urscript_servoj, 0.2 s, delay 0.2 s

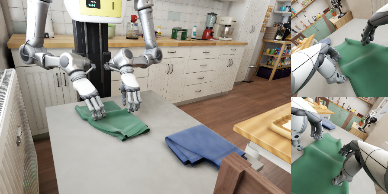R joints -14 17 -35 118 -10 -55 39, 430 -138 38, 9 20 -98, 99 5 11, 90, tips 10 -3 133, 25 104 135, 7 104 135, -11 105 131. L joints 10 16 -65 107 -22 -77 73, 448 -2 43, 7 -8 -99, -100 1 -7, 61, tips 12 -12 134, 25 -89 135, 6 -90 135, -11 -90 132. Torso joints 798. Base. Camera 1076 -316 414, -76 50 -41, 52 85 7
servoj([-0.2496, 0.3001, -0.6119, 2.0542, -0.1745, -0.9519, 0.6847]) # right
rq_move(33) # right
set_thumb([0.010, -0.003, 0.133]) # right
set_index([0.025, 0.104, 0.135]) # right
set_middle([0.007, 0.104, 0.135]) # right
set_ring([-0.011, 0.105, 0.131]) # right
servoj([0.1705, 0.2872, -1.1305, 1.8611, -0.3796, -1.3353, 1.2726]) # left
rq_move(105) # left
set_thumb([0.012, -0.012, 0.134]) # left
set_index([0.025, -0.089, 0.135]) # left
set_middle([0.006, -0.090, 0.135]) # left
set_ring([-0.011, -0.090, 0.132]) # left
set_torso([0.798])
set_base([0.000, 0.000, 0.0000])

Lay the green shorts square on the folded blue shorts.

servoj([-0.2039, 0.3074, -0.6079, 2.0558, -0.1078, -1.0087, 0.6830]) # right
set_thumb([0.010, -0.002, 0.133]) # right
set_index([0.025, 0.103, 0.135]) # right
servoj([0.1688, 0.2912, -1.1473, 1.8144, -0.3890, -1.2897, 1.3000]) # left
rq_move(103) # left
set_thumb([0.012, -0.013, 0.134]) # left
set_index([0.025, -0.090, 0.135]) # left
set_ring([-0.011, -0.091, 0.132]) # left
set_base([0.000, 0.000, -0.0005])
